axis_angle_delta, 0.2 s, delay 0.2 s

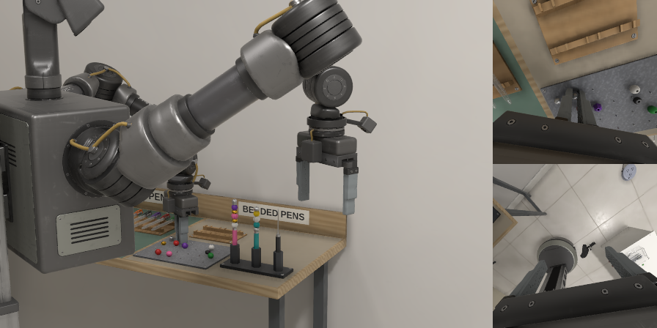R 428 -346 278, 0 0 -100, 0 -100 0, 110. L 526 321 18, 0 0 -100, -8 -100 0, 11. Camera -478 -1349 640, 58 79 -21, 81 -59 -1

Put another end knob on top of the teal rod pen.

right position: 0.0 0.0 0.0
left position: 0.1 -0.2 2.2; rotation: -0.03 -0.03 1.00 1.9; gripper: 0.8
